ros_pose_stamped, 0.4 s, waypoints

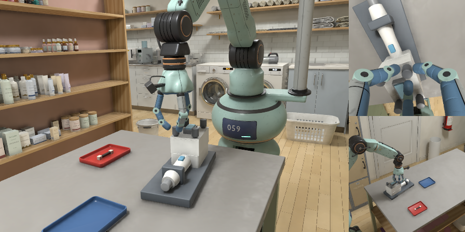R 518 -46 937, 0 0 -100, -66 -75 0, 27, tips 0 -22 146, 20 9 146, -17 13 145. Base. Camera 1120 284 1145, -84 -47 -26, -48 88 -3
pose: {position: {x: 0.5178, y: -0.0457, z: 0.9373}, orientation: {x: 0.935, y: -0.353, z: 0.000, w: 0.000}}
gripper: {position: 0.0270}
thumb: {thumb_x: 0.0000, thumb_y: -0.0218, thumb_z: 0.1456}
index: {index_x: 0.0199, index_y: 0.0085, index_z: 0.1456}
middle: {middle_x: -0.0167, middle_y: 0.0128, middle_z: 0.1454}
base: {forward: 0.0000, left: 0.0000, turn_left: 0.000}

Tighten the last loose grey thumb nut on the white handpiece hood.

pose: {position: {x: 0.4993, y: -0.0439, z: 0.9881}, orientation: {x: 0.937, y: -0.350, z: 0.001, w: 0.000}}
gripper: {position: 0.0598}
thumb: {thumb_x: 0.0000, thumb_y: -0.0381, thumb_z: 0.1467}
index: {index_x: 0.0331, index_y: 0.0192, index_z: 0.1469}
middle: {middle_x: -0.0326, middle_y: 0.0186, middle_z: 0.1467}
base: {forward: 0.0000, left: 0.0003, turn_left: 0.000}
